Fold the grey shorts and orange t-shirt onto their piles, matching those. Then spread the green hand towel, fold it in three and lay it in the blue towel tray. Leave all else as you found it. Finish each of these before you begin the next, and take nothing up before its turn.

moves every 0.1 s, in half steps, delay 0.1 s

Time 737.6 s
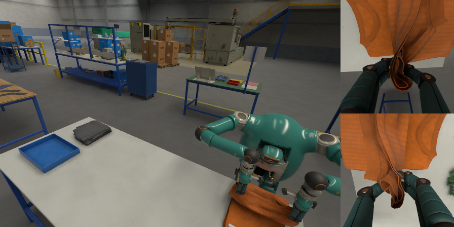C527 R600690395502600503459503409002t500484647i512504646m488504646e556641454 L651691364502600503560497580001t500513647i512494647m488496646e724641355

R485520479515506494500 L487520478514496492500
R485520479515506494500 L487520478514496492500
R487522478515506494500 L489520478513494490500
R487522478514506492500 L489520478513494490500
R487522478514506492500 L487522478513494490500
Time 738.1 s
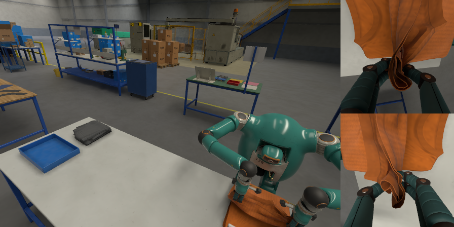C527 R596696390509598517455519413002t500484647i512504646m488504646e560645448 L648696359510598516556481581001t500513647i512494647m488496646e716644356

R485522479515506494500 L488522479513494490500
R487522478515506494500 L489522478514494492500
R488522479514506492500 L488522477514494492500
R488522479515504491500 L487522478514496489500
R487522478516502493500 L488522479514498489500
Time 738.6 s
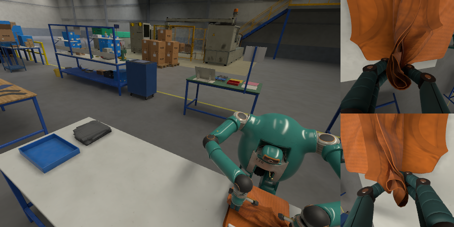C527 R592702384518594530452535419002t500484647i512503646m488504646e568648440 L645702353518594530549465580001t500513647i512494647m488496646e705647359

R487520478514502492500 L489520481514498492500
R489518481512500493500 L490518483512500493500
R492514486510500494500 L492514486510500494500
R495510491507500496500 L495512491506500494500
R497504495
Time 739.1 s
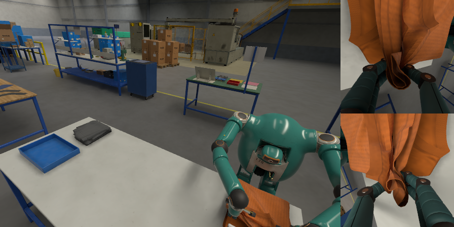C527 R590706380524589540455547424002t500484647i512503646m488504645e578649432 L642707349524589540545454576001t500513647i512494647m488496646e693649364

L499500498500500500500
hold
hold
hold
L502500499502500499500
R500500500502500499500
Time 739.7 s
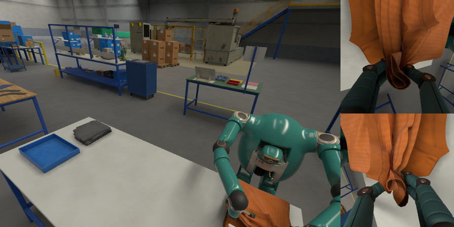C527 R590706380524589540455546424002t500484647i512503646m488504645e578649431 L642707349524588540545453576001t500513647i512494647m488496646e692649364

L500500500
R500500500
hold
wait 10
R499502498 L499502498501500502500
R496502498498502497500 L498502497502498503500
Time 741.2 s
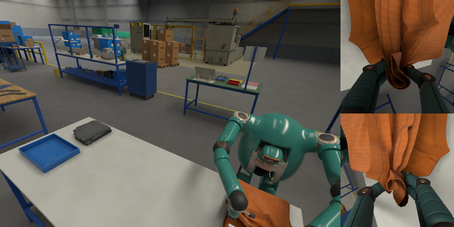C527 R590707380524588540455547424002t500484647i512503646m488504645e579649431 L642707348524588540546453576001t500513647i512494647m488496646e692649364

R495504496497504495500 L500504496503496505500
R495506496496504493500 L500506493504496507500
R495508496495504491500 L499508491505496509500
R492508495495506491500 L498510489505494509500
R491510493495506491500 L498510489505494509500
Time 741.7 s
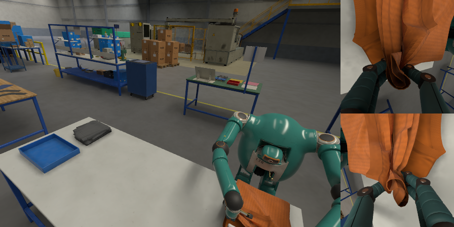C527 R588708379532588535455547424002t500484647i512503646m488504645e578651432 L642708347516588545546453576001t500513647i512494647m488496646e693651364

R491510493493506492500 L499510491503494510500
R491510493493506492500 L499508491503494510500
R492508495495506491500 L499508491505494509500
R494508494495506491500 L498508492505494509500
R494508494495504491500 L498508492504496507500
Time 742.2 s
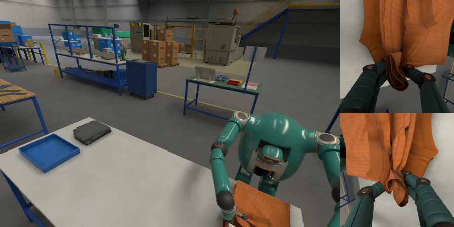C527 R587711377540587528454546424002t500484647i512503646m488504645e577653433 L641711344506587549545454576001t500513647i512494647m488496646e695653363

R495506496497504495500 L500506493503498505500
R496504498498502497500 L500504496503498505500
hold
R500500500
hold
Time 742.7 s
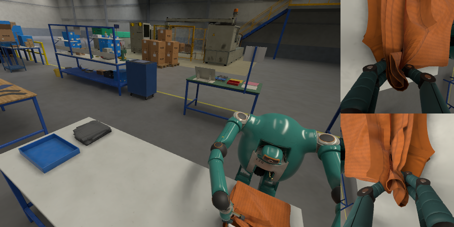C527 R586712376543586526454546424002t500484647i512503646m488504645e577654434 L641712343502586551546454576001t500513647i512494647m488496646e695654364

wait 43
R500498500i500477487 Lt500466479i500525486m500523487
R500498500498500501500t500529485i500484491m500484492 L500498500498500501500t500473485i500518490m500517491
R500498500t500513494i500499498m500499498 Lt500489494i500503497m500501498
R500498500498502501500t500504498i500507500m500507501 L500498500498500501500t500498498i500496500m500494500
Rt500497499i500514501m500514501 L497498499t500506498i500488500m500486500
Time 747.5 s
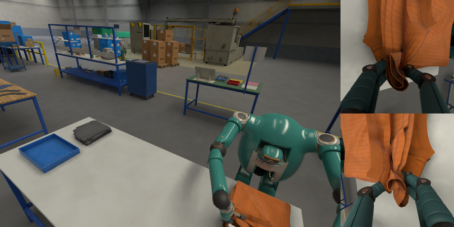C527 R586711376543587525454545423004t500485647i512506646m488506646e575654435 L641711343502587550546455576002t500513646i512492646m488495646e696654363

R499498498497500499500t500500499i500509501m500509501 L499496498498498501500t500502499i500494500m500491500
R500498500t500492499i500514500m500514500 Lt500510499i500487499m500486500
R500496500498500501500t500497499i500504500m500504500 L500498500498500501500t500505500i500495500m500495500
Rt500492500i500507500m500507500 Lt500508500i500492500m500492500
R500498500498500501500t500496500i500502500m500502500 L500498500498500501500
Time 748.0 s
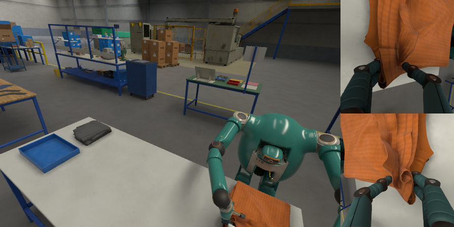C527 R586711376542587524454543423024t500480645i512521647m488520647e574653436 L641711343501587549546456577024t500521645i512480646m488480646e697653362

R500498500t500492500i500506500m500507500 L502498499498500501500t500507500i500494500m500493500
R500498500498500501500t500497500i500503500m500503500 L502496499498500501500t500504500m500496500
R500498500t500493500i500507500m500507500 L500498500498500501500t500506500i500494500m500494500
R498498501498500501500t500497500i500504500m500503500 L498498501498500501500
Rt500492500i500508500m500507500 L500498500498500501500t500507500i500493500m500493500
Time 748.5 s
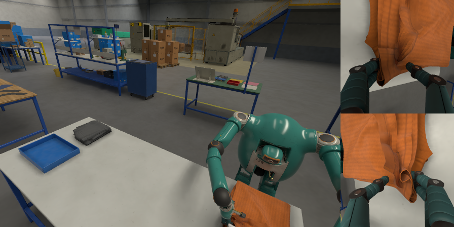C527 R586710376542588522453542422038t500472646i512527647m488527647e573653437 L641710343500588547547458578040t500529645i512472646m488472646e699653362

R500498500498500501500t500497500i500503500m500503500 L500498500498500501500t500504500i500496500m500496500
R502496499t500493500i500507500m500508500 L499498498t500507500i500493500m500493500
R500496500498500501500t500497500i500503500m500504500 L499498498498500501500t500504500i500496500m500496500
Rt500492500i500508500m500508500 L500496500t500507500i500493500m500493500
R500498500498500501500t500497500i500503500m500503500 L500498500498500501500t500504500i500496500m500496500
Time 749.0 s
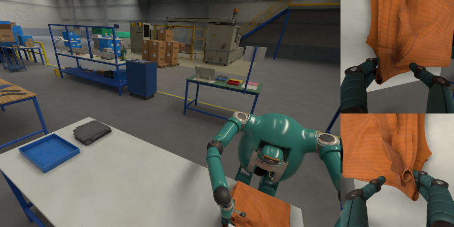C527 R586709376541589521453540421053t500465646i512534647m488534647e572653438 L641710343499589546547460579055t500537645i512465646m488465646e701653361

Rt500492500i500508500m500508500 L500498500498500501500t500507500i500493500m500493500
R499498498498500501500 L500498500
L500498500498500501500
hold
hold
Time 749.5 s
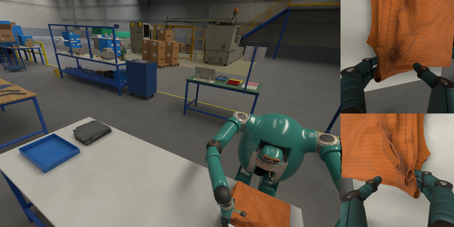C527 R586709376540589520453539421069t500456646i512542647m488542647e571653438 L640709343499590545547461579069t500544645i512458646m488458646e702653361

hold
hold
hold
hold
hold
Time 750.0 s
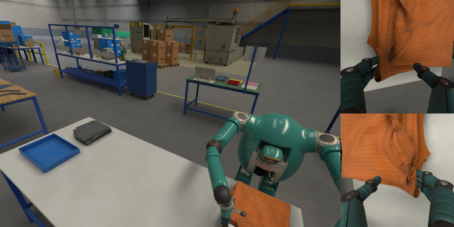C527 R586709376540589520453539421070t500456646i512543647m488543647e571653438 L641709343499590545547461579070t500544645i512457646m488457646e702653361

hold
hold
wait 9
R498500497498500501500 L498500497498500501500
R496498493495500503500 L495500491495500503500
R494498490491500505500 L493500488491500505500
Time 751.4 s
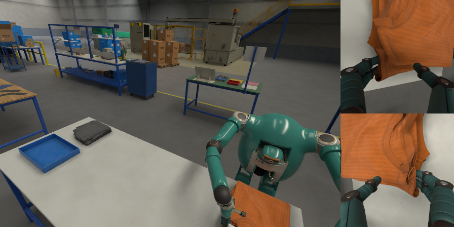C527 R585709375539590519452537420070t500456646i512543647m488543647e571653438 L640709342498590543548463580070t500544645i512457646m488457646e702653361

R490498487491500508500 L492498486489500504500
R489500486489500509500e491490508 L493498484487500505500
R489498486487500510500 L491498482485500506500
R489498486486500511500 L491498482486500508500e515490494
R489496486485500509500 L491496482485500506500
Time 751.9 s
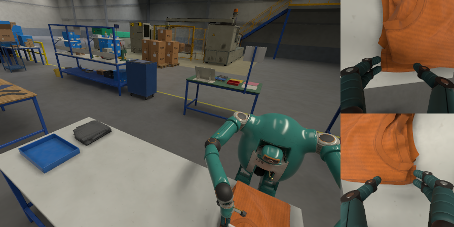C527 R582709371531595508450524417070t500456646i512543647m488543647e568651441 L638709338493594532550476583070t500544645i512457646m488457646e705651359

R487492487486500508500 L494492482484500507500
R487488487487500510500 L494488482484500507500
R490482487487500510500 L497482483486500508500
R489478490487500510500 L496478486486500508500
R491480496487500510500 L501480490485500506500
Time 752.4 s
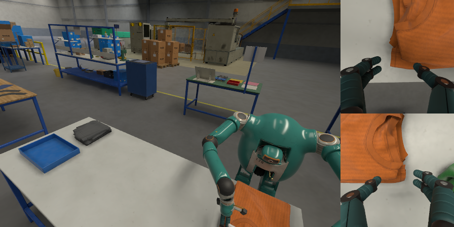C527 R579705367523597496448509415070t500456646i512543647m488543647e564649444 L636705333486597518551491586070t500544645i512457646m488457646e710649358

R492480502489500509500 L503480493487500505500
R492480507492500507500 L506480494490500503500
R491480505494500506500 L510480497492500502500
R491480508496500505500 L513478495494500501500
R488478512496500505500 L516478495494500501500
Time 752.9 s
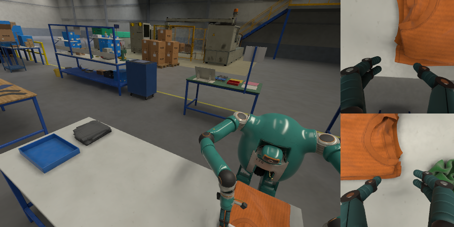C527 R576699368516598489448499414070t500456646i512543647m488543647e560646449 L638700331483598509551501586070t500544645i512457646m488457646e717646356

R488478514496500505500 L518476494494500501500
R486478515494500506500 L520476495494500501500
R487478517496500505500 L521478497494500501500
R487480517495500503500 L520480498494500501500
R490484515497500502500 L515484498497500502500
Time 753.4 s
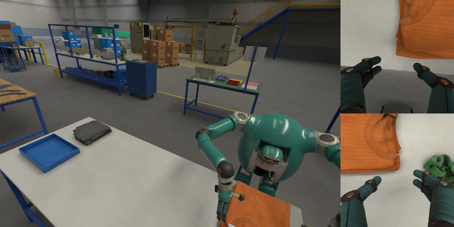C527 R573693372512598484448492415070t500456646i512543647m488543647e556644455 L643694330481598503551507586070t500544645i512457646m488457646e724643355

R494490510 L512488500497500502500
R498494504
hold
R500500500 L500500500
L500500500
hold
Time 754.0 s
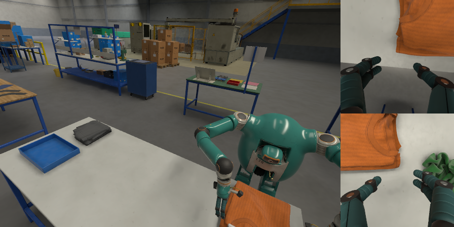C527 R572692374511598484449492415070t500456646i512543647m488543647e555643457 L645692330480598502551509586070t500544645i512457646m488457646e726642355

B500498499
R500500500 B501494496
R498500501498500501500 B502489493
B503484491
R497502502500500500500 B503479489
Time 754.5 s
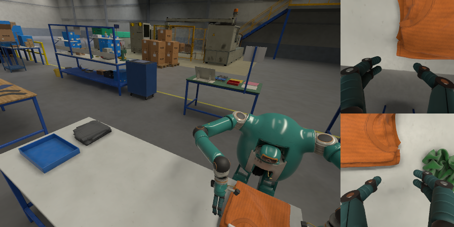C527 R566692377510598483447491416070t500456646i512543647m488543647e550643461 L639692332480598502552509585070t500544645i512457646m488457646e720642356

B503476487
R500500500 B504473484
B505469482
B505467481
B505465480
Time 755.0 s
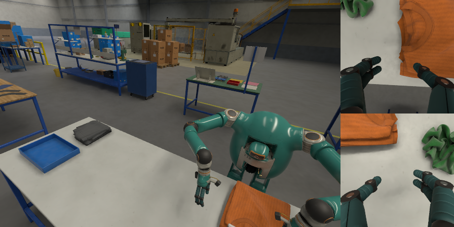C527 R546692390509598483442491419070t500456646i512543647m488543647e535643475 L615692341481598503557509581070t500544645i512457646m488457646e698642360

B505464480
B505462479
B505463479
B505463478
B505464479
